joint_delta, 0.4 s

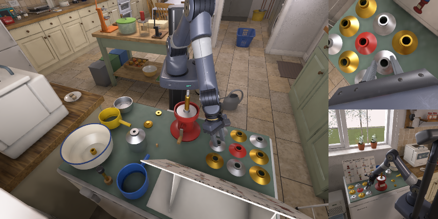R joints -21 54 88 34 18 125, 562 231 43, 31 30 -90, 71 -71 1, 40. Torso joints 580. Base. Camera 991 58 645, -71 -12 -69, -12 99 -5

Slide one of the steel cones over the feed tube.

R500499500497501503460
